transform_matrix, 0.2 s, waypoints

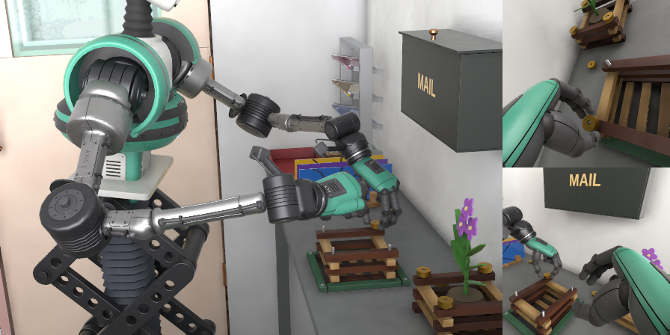R 454 -297 212, 7 70 -71, 84 34 43, 32, tips 15 23 125, 24 71 126, 6 70 125, -10 40 66, -22 39 59. L 548 -49 87, -1 1 -100, -76 65 1, 27, tips 16 -26 124, 24 -67 126, 6 -69 125, -9 -41 58, -22 -40 52. Base. Camera 402 -1432 641, -8 95 -29, 100 8 -4
right matrix: -0.542 0.837 0.071 0.454 0.622 0.343 0.703 -0.297 0.565 0.425 -0.707 0.212; gripper: 0.032; thumb: 0.015 0.023 0.125; index: 0.024 0.071 0.126; middle: 0.006 0.070 0.125; ring: -0.010 0.040 0.066; little: -0.022 0.039 0.059
left matrix: -0.654 -0.757 -0.006 0.548 -0.757 0.654 0.007 -0.049 -0.001 0.009 -1.000 0.087; gripper: 0.027; thumb: 0.016 -0.026 0.124; index: 0.024 -0.067 0.126; middle: 0.006 -0.069 0.125; ring: -0.009 -0.041 0.058; little: -0.022 -0.040 0.052
base: 0.000 0.000 0.000

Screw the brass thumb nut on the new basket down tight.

right matrix: -0.542 0.837 0.071 0.454 0.622 0.343 0.704 -0.297 0.565 0.425 -0.707 0.212; gripper: 0.033; ring: -0.010 0.040 0.065; little: -0.021 0.039 0.059
left matrix: -0.285 -0.959 -0.002 0.547 -0.959 0.284 0.007 -0.050 -0.006 0.004 -1.000 0.088; gripper: 0.016; thumb: 0.015 -0.032 0.124; index: 0.024 -0.060 0.126; middle: 0.006 -0.065 0.126; ring: -0.010 -0.041 0.066; little: -0.021 -0.039 0.059
